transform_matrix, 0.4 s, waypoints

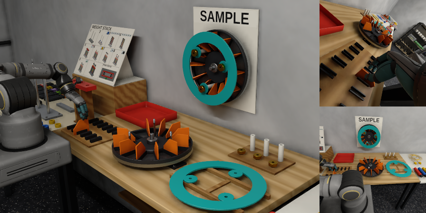R 404 230 880, 14 0 -99, -2 -100 0, 16, tips 13 25 105, 17 53 106, 3 54 105. Base. Camera -351 -1185 1430, 61 73 -31, 76 -65 -4
matrix: 0.990 -0.024 0.139 0.404 -0.024 -1.000 -0.004 0.230 0.140 0.000 -0.990 0.880; gripper: 0.016; thumb: 0.013 0.025 0.105; index: 0.017 0.053 0.106; middle: 0.003 0.054 0.105
base: 0.000 0.000 0.000

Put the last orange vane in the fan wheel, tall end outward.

matrix: 0.990 -0.024 0.141 0.405 -0.023 -1.000 -0.003 0.230 0.141 0.000 -0.990 0.859
